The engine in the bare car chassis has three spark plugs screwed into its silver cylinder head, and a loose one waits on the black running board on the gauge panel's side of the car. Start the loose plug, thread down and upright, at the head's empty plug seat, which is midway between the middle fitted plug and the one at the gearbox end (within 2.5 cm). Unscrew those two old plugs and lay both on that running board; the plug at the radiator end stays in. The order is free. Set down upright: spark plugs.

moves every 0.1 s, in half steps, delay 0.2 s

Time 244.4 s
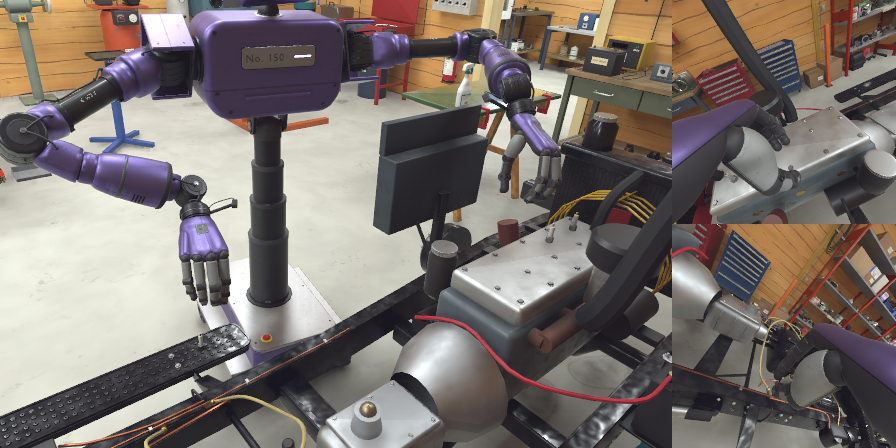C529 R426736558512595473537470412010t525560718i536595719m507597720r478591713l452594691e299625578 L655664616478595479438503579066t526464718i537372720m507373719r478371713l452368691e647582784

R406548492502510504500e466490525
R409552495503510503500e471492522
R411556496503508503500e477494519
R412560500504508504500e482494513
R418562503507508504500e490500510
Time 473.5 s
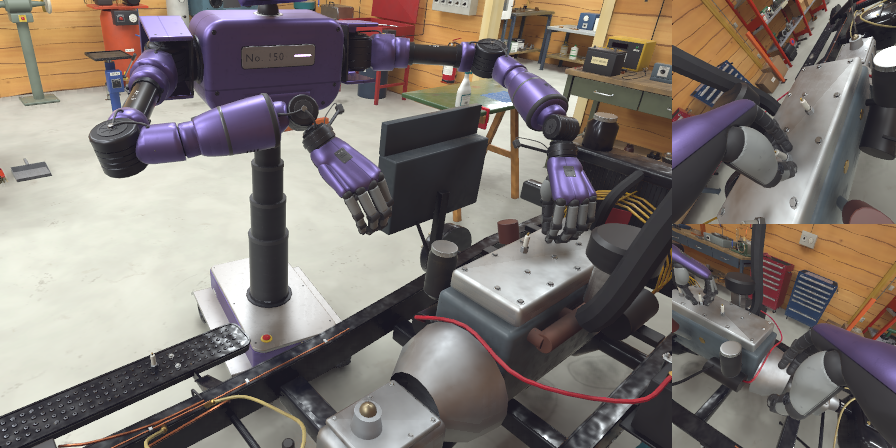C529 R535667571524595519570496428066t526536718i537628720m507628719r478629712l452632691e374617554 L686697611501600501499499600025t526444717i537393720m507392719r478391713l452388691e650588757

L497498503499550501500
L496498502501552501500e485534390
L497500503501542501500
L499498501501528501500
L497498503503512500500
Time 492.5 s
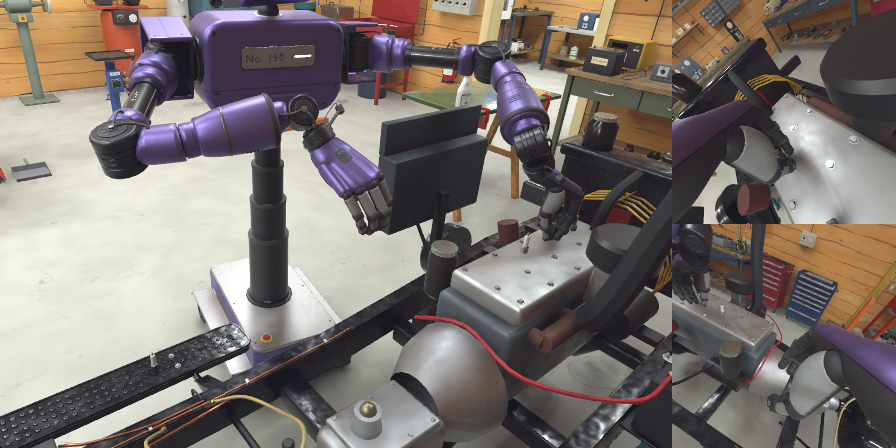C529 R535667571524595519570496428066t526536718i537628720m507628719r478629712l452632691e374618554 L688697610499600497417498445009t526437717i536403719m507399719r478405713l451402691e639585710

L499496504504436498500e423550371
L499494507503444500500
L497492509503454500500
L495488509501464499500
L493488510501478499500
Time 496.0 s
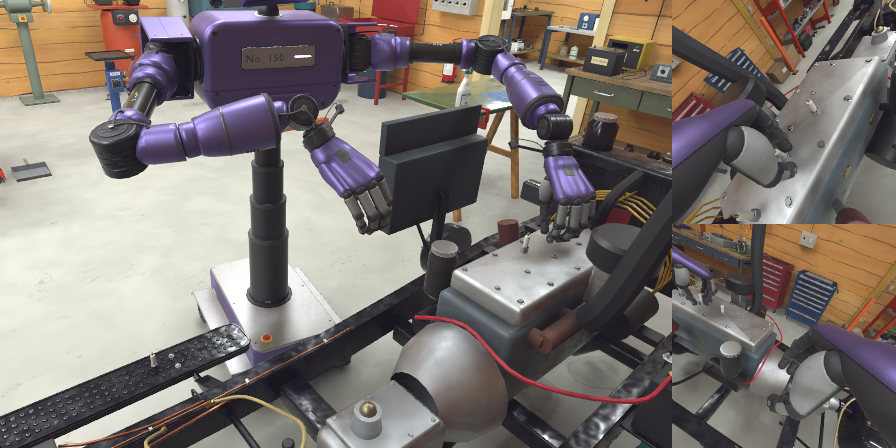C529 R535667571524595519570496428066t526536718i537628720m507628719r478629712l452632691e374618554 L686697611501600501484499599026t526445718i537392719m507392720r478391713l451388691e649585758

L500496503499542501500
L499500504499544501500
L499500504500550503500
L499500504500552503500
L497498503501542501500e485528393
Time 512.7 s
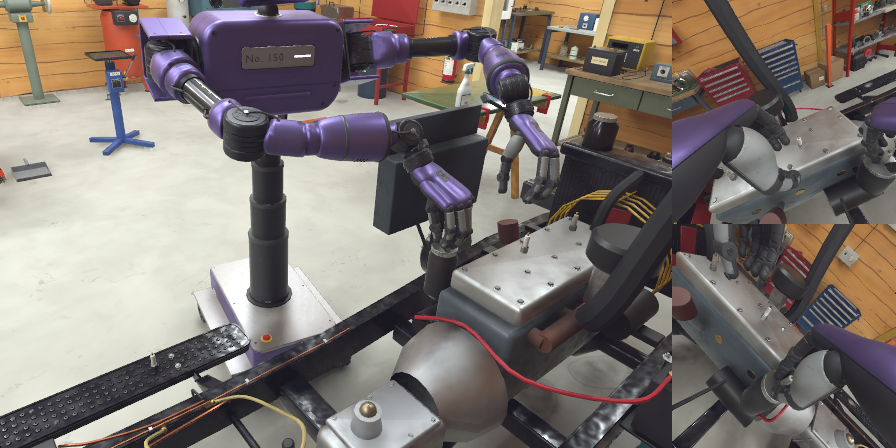C529 R598694590505600497581495441012t526558719i537593719m507599720r478606712l452605691e447614582 L654665617478595478437503578066t526464718i537372719m507372719r478371713l452368691e647580785

Rt501510497i500497499m500498499r500489500l500491500
Rt502517495i500493497m500497498r500487500
Rt502522494i499490497m500496498
Ri499491497
R500508500m501495498l500499500
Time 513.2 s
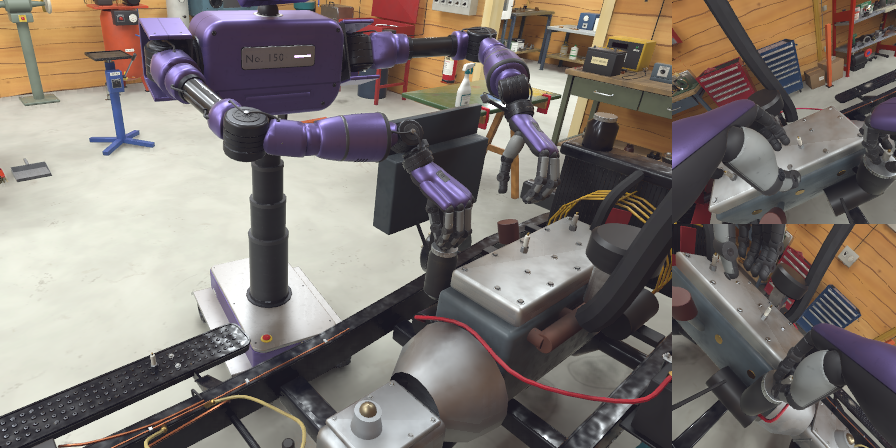C529 R598695590505600497581494441009t526560718i537592719m507598719r478591713l452595691e447614582 L654665617478595478437503578066t526464718i537372719m507372719r478371713l452368691e647580785

R499504499i499491496m501494497
R499494499
R499480501e506492503
R500462503t502516495i499491497
R499448504t501513497i499492498m500494498
R497452503
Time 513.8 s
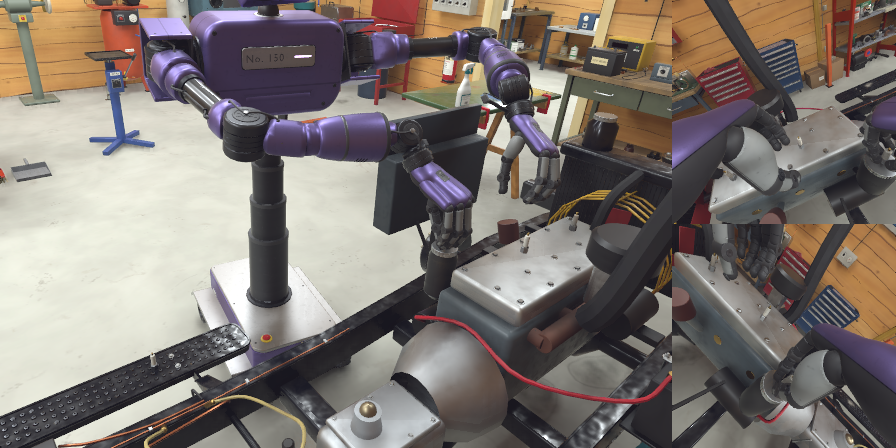C529 R598692590506600496581493441008t526562718i537592719m507599719r478590712l452594691e447611581 L654665617478595478437503578066t526464718i537372719m507372719r478371713l452368691e647580785

R499466501
R499482501t502516495i500491496
Rt502518494i500490496m501493497
Rt502519494i499490496
hold
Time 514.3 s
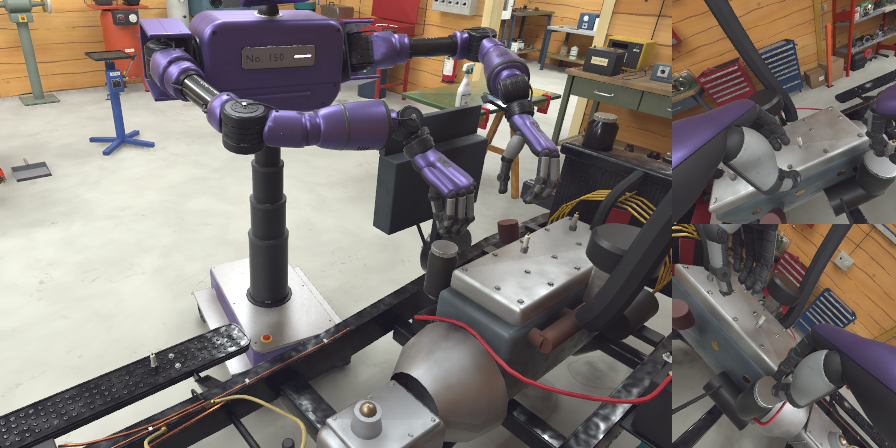C529 R598684590506600496581493441008t526561718i537592720m507599720r478590712l452594691e447608580 L654665617478595478437503578066t526464718i537372719m507372719r478371713l452368691e647580785

hold
R483496498499502499500
R467492494496502496500
R450488489494504492500e458508469
R437488488494506492500e451506465
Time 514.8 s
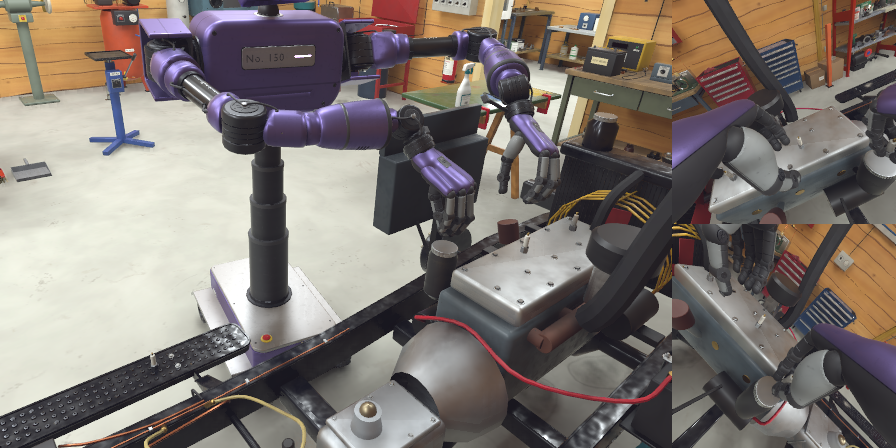C529 R596683589506600495580492441007t526562718i537592719m507599720r478590712l452594691e444608578 L654665617478595478437503578066t526464718i537372719m507372719r478371713l452368691e647580785

R424492484494508495500e443510464
R414496483493510496500e438514464
R405502482493510496500e432514464
R398508484494510497500e429518467
R395514484496510499500e427520470
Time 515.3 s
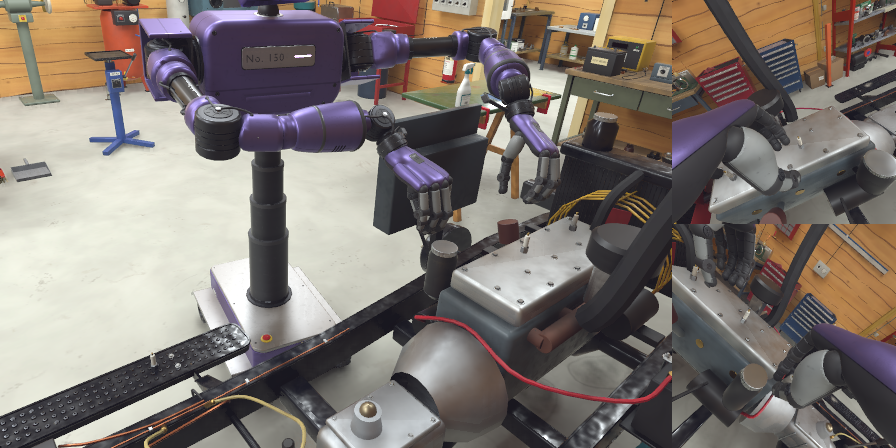C529 R578680584517598486574478436007t526562718i537592719m507599720r478590712l452594691e425610566 L654665617478595478437503578066t526464718i537372719m507372719r478371713l452368691e647580785

R395520487496512502500e431520474
R399526488497512503500e434522480 Le504488466
R399532491497512503500e434522483
R401534492497510503500e440522488
R401536495499510504500e439524489
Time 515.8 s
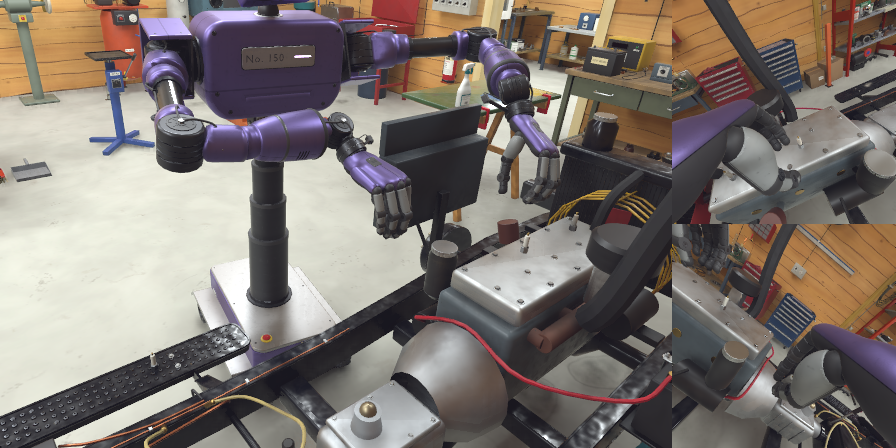C529 R551684580523595479565469430007t526562718i537592719m507599720r478590712l452594691e404616559 L654665617478595478437503578066t526464718i537372719m507372719r478371713l452368691e647579785

R402544496499510507500e442526492
R405546496500512506500e442526495
R407548498500512506500e442528498
R407550498500510506500t502517495m500492496e441526499
R407554501502510507500e442526501
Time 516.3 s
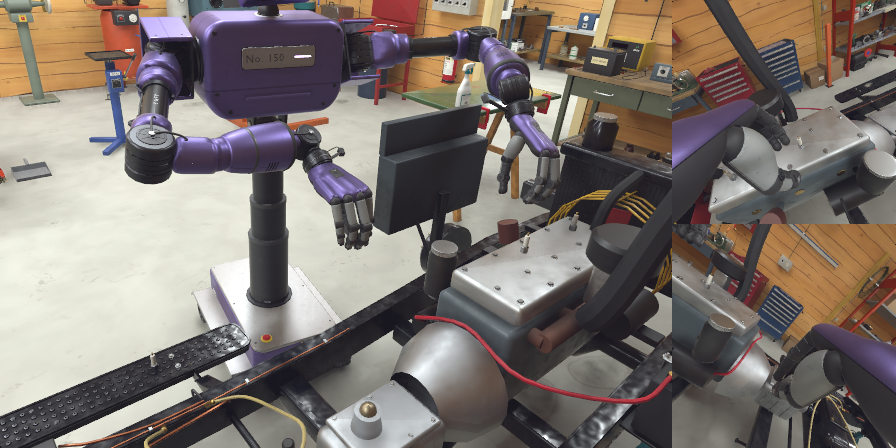C529 R525695578522594475557467425007t526562718i537592719m507599720r478590712l452594691e385624557 L654665617478595478437503578066t526464718i537372719m507372719r478371713l452368691e647579785

R408554502502510507500e442526504
R409552500502510507500e439526506
R409552500502510504500e438524508
R408554502502510504500e438522508
R407554501502510504500e437522512
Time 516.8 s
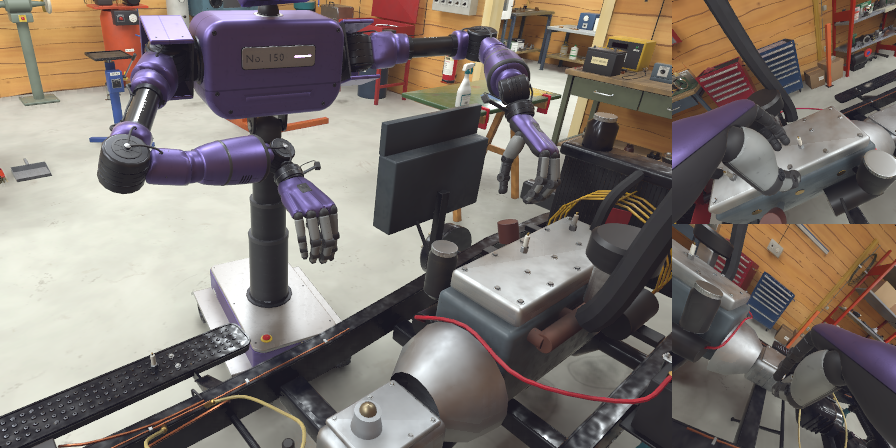C529 R504707577519595474552468421007t526562718i537592719m506599719r478590712l452594691e371630557 L654665617478595478437503578066t526464718i537372719m507372719r478371713l452368691e647579785

R408552499502510504500e437520515
R408552502502510504500e438516514
R408554502502510504500e438516516
R409552500502510504500e440512518
R409552500502510504500e440512521
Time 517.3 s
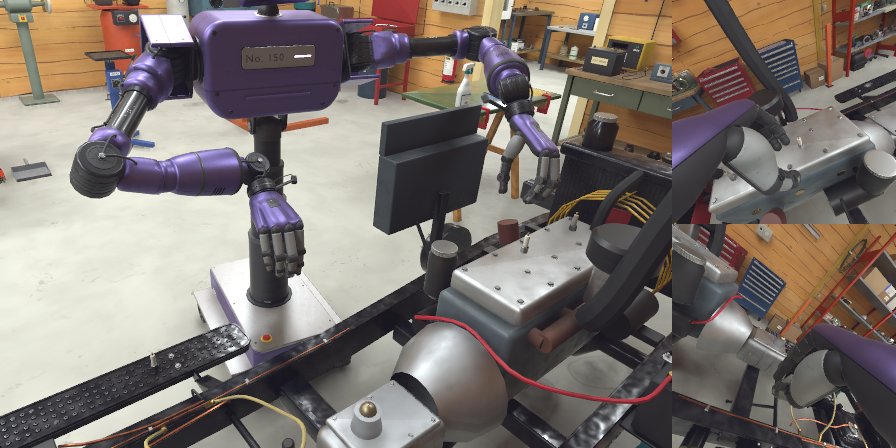C529 R477722577516595473544469416007t526562718i537592719m506599719r478590712l452594691e348637562 L654665617478595478437503578066t526464718i537372719m507372719r478371713l452368691e647580785

R409552500500510503500e440510521
R408552502500510503500e440508521
R409550500500510503500e443504520
R409552500502510504500e444502522
R411554502502512504500e448504523
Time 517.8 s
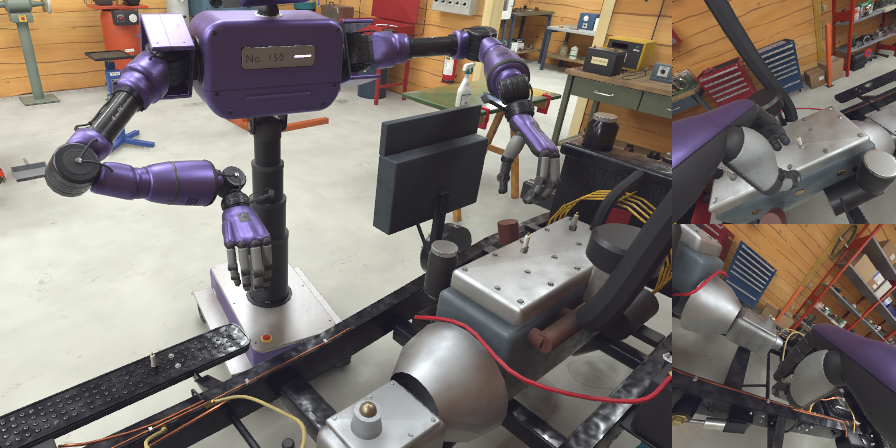C529 R455735577514595472538469413007t526562718i537592719m506599719r478590712l452594691e333640567 L654665617478595478437503578066t526464718i537372719m507372719r478371713l452368691e647579785

R414556502502512504500e453504522
R415558503503510503500e455500521
R418560506504508504500t501515496e460498520
R422562507504508504500t501517495m501492496e465502520
R427570511507508504500e474504517
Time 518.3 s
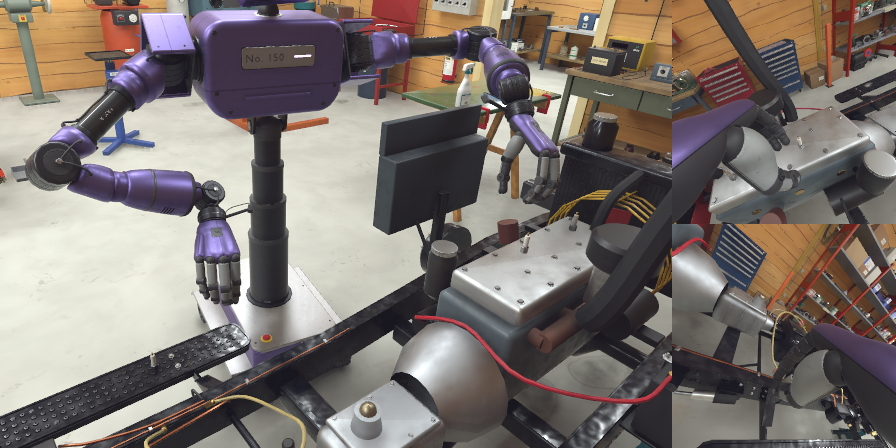C529 R431750577510596473530471409007t526562718i537592719m506599719r478590712l452594691e316641574 L654665617478595478437503578066t526464718i537372719m507372719r478371713l452368691e647579785

R432574511507508504500i499490496e479506513
R440578515510506504500e489508512
R447582519512504505500e499510507
R455584521513504504500e507516504
R463586523514504505500e513520501
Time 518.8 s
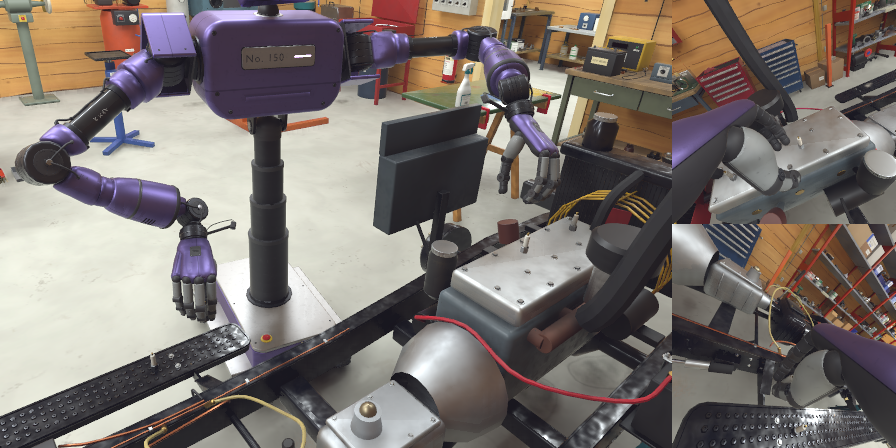C529 R411772580506598480525479405007t526562718i537591719m506599719r478590712l452594691e307643581 L654665617478595478437503578066t526464718i537372719m507372719r478371713l452368691e647579785

R467586521514502505500e518522501
R472580518512502505500e521524501
R478572515507502504500e526526502
R488564510504500501500e528528502
R496550504501500501500
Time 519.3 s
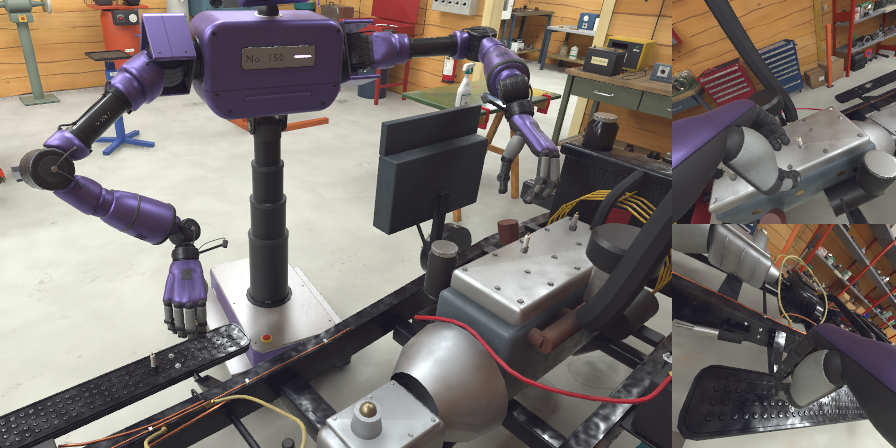C529 R401796586502600492523492403007t526562718i537591719m506599719r478590712l452594691e309650583 L654665617478595478437503578066t526464718i537372719m507372719r478371713l452368691e647580785

R497540503
R499524501
R499514501
R499506501
R500504500t501514496i499491497m501493497
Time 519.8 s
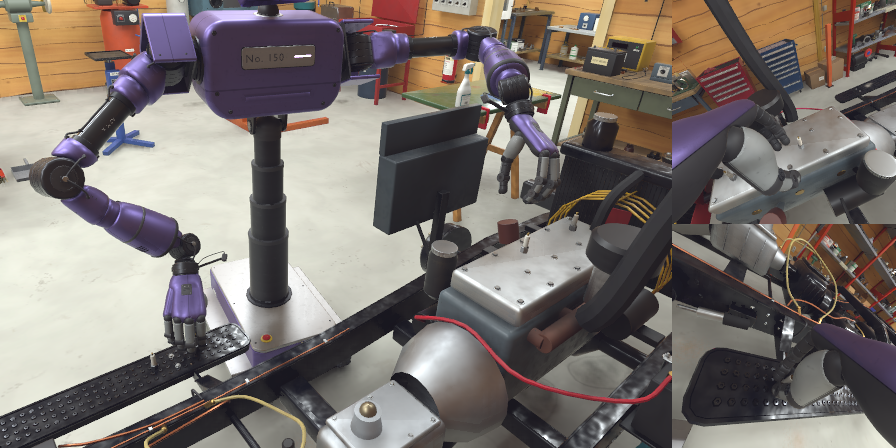C529 R401808587502600493523493403007t526562718i537591719m506599719r478590712l452594691e313655585 L654665617478595478437503578066t526464718i537372719m507372719r478371713l452368691e647579785

Rt501512497i499492497
Rt501514496i499491497
R499504501t502516495i499490496m501492496
Rt502517495
Rt498493500i499504501m500504500r501504500l500503500
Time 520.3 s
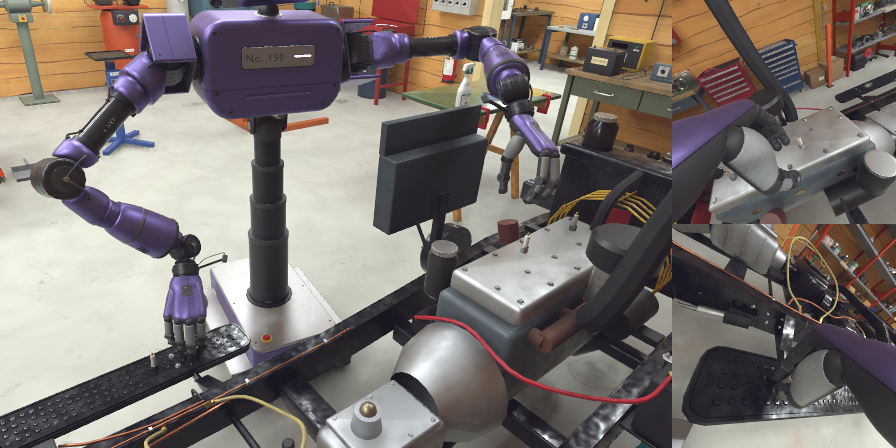C529 R401808587502600494523493403008t525561718i536591719m507599719r478590712l452594691e313655585 L654665617478595478437503578066t526464718i537372719m507372719r478371713l452368691e647579785

Rt500494500m501504500
Rt501494499m501504499r501504500l500503500
Rt501492500i499504501m501504500r501504500l500503500
Rt501489501i500504501m500504500r500504500l500503500
Rt500484502m499504499r500504500l500503500
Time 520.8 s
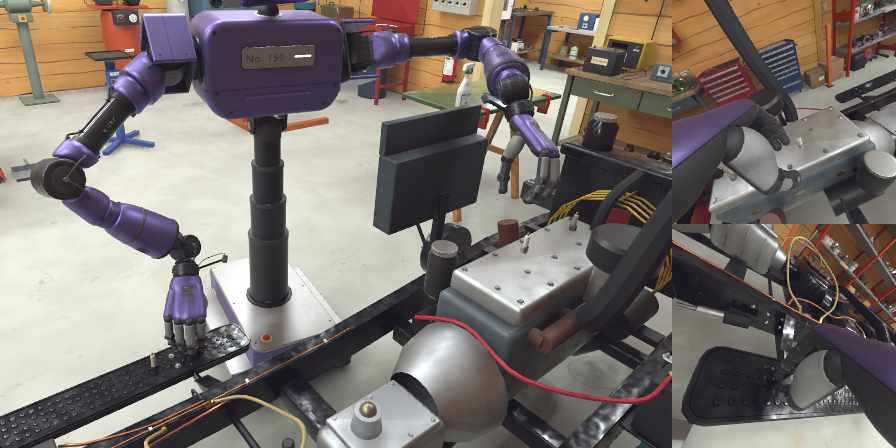C529 R401809586502600493523493403013t525559717i536595720m508603719r479594712l452597691e313655585 L654665617478595478437503578066t526464718i537372719m507372719r478371713l452368691e647579785

Rt500484502i501504500m499504499r500504500l500504500
Rt500485501i501504500m500504499r500504500
Rt500490501m500505500r500504500l500504500
Rt500497501i500504500m500505500r499504500l501504500
Rt501506501i500504500m500506501r499504499
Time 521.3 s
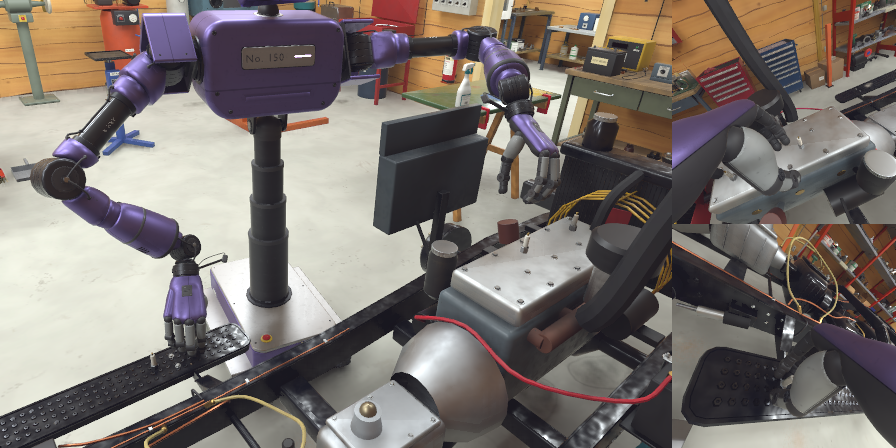C529 R401808586502600493523493403034t526545717i536602721m507610718r480601712l452602691e313655585 L654665617478595478437503578066t526464718i537372719m507372719r478371713l452368691e647579785

Rt500505501i500504500m500506501r500504499l501504500
Rt500504501i500504500m500506501r500504500l501504500
Rt500501500i501510499m500499501r499511501l499512500
R499500499t500491500i501517499m500506501r499516501l499519500
R499492499t500485499i500519499m500509500r500516501l498520500e508496491
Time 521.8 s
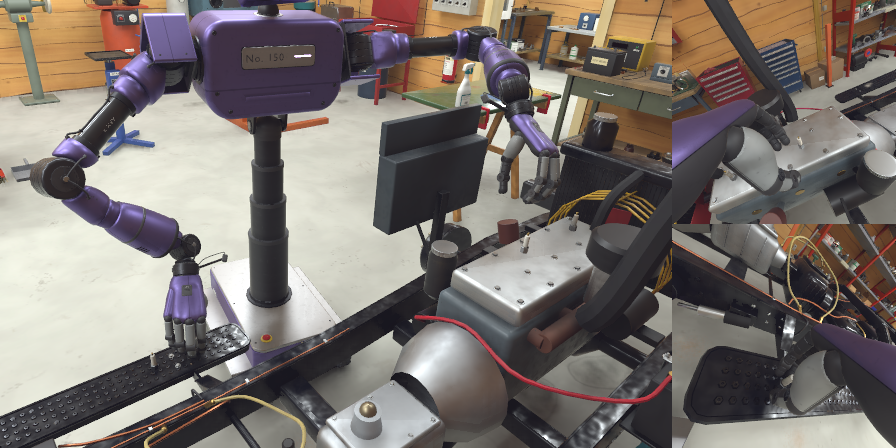C529 R401808587502600494523494403038t526548718i536607721m507618719r479607711l454608691e313655585 L654665617478595478437503578066t526464718i537372719m507372719r478371713l452368691e647579785

R497478500t500484499r500513500l499514500e504488490
R499464501t500493500r500507500e497482489
R499454501t500501500i500501500e490476490
R501444501e485470489
R500428500e480460487
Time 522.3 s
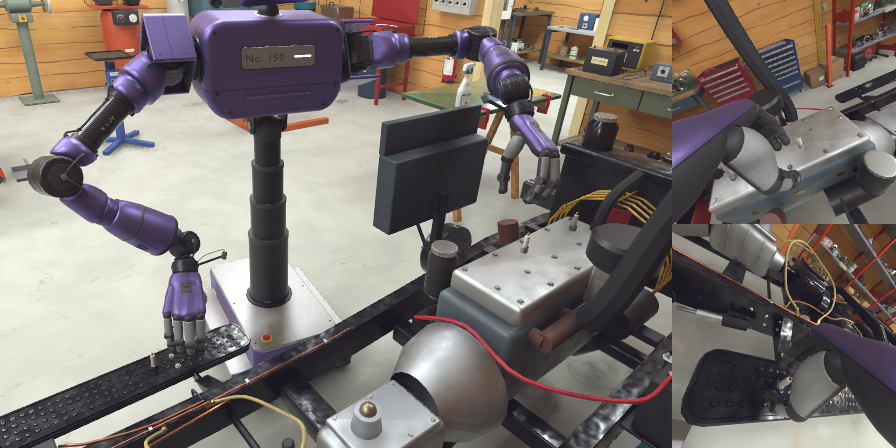C529 R400804587502600493523493403069t526532717i536628720m507627719r478628713l452632691e311653584 L654665617478595478437503578066t526464718i537372719m507372719r478371713l452368691e647579785

R499418501t500501500e476454488
R496410502496500499500e470456494
R493406502491500497500e470458497
R492414503489500498500e475470501
R493424502489500498500e479474502
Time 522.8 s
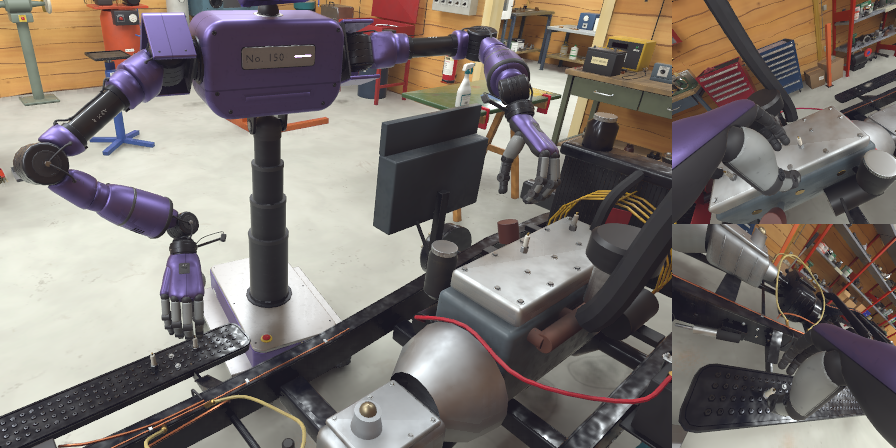C529 R400784586502600491522491403066t526536717i536628720m507628719r478628713l452632691e304643583 L654665617478595478437503578066t526464718i537372719m507372719r478371713l452368691e647579785

R493440502491500497500e485480502
R493452502491500497500e489484500
R494466503493498499500e496490499
R496476502496500499500
hold
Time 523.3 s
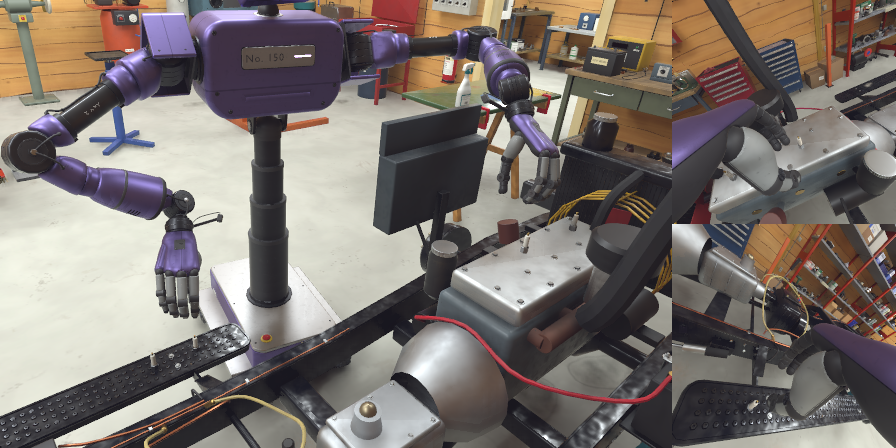C529 R399764586504598481522481404066t526536717i537628720m507628719r478628713l452632691e296636585 L654665617478595478437503578066t526464718i537372719m507372719r478371713l452368691e647579785

R499498501500500500500
hold
hold
hold
hold
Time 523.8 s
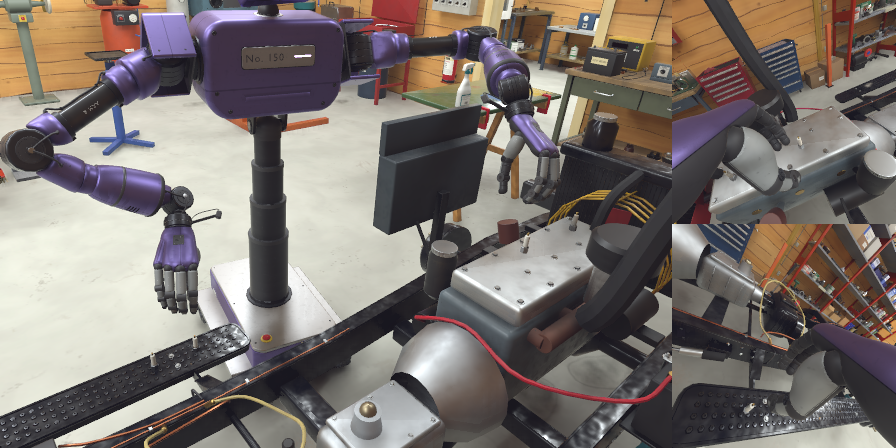C529 R398762586505598480522479405066t526536717i537628720m507628719r478628713l452632691e295635585 L654665617478595478437503578066t526464718i537372719m507372719r478371713l452368691e647579785

hold
hold
hold
hold
hold
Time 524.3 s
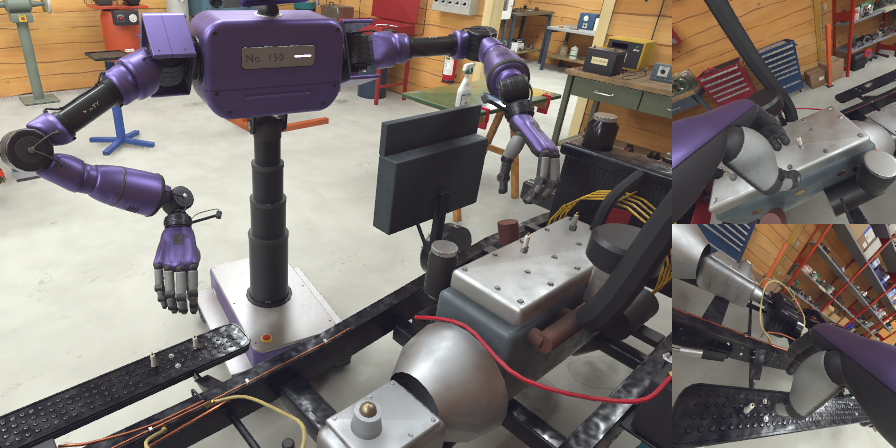C529 R398762586505598480522479405066t526536717i537628720m507628719r478628713l452632691e295635585 L654665617478595478437503578066t526464718i537372719m507372719r478371713l452368691e647579785

hold
hold
hold
hold
hold
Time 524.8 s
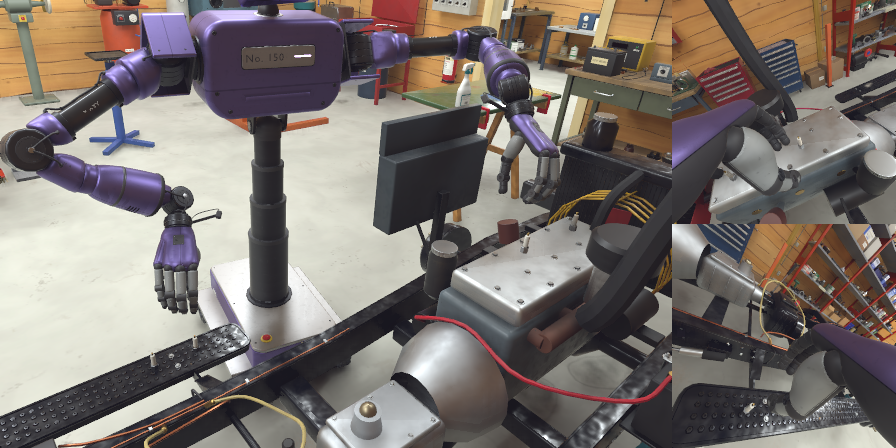C529 R398762586505598480522479405066t526536717i537628720m507628719r478628713l452632691e295635585 L654665617478595478437503578066t526464718i537372719m507372719r478371713l452368691e647579785

hold
hold
hold
hold
hold
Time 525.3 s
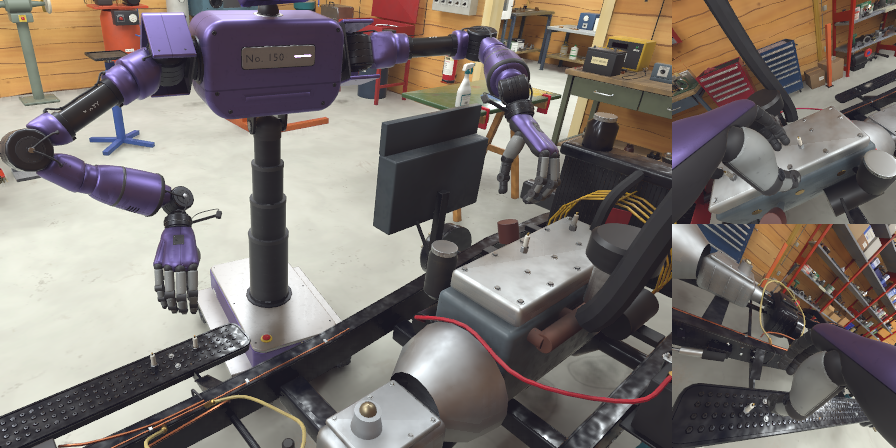C529 R398762586505598480522479405066t526536717i537628720m507628719r478628713l452632691e295635585 L654665617478595478437503578066t526464718i537372719m507372719r478371713l452368691e647579785

done
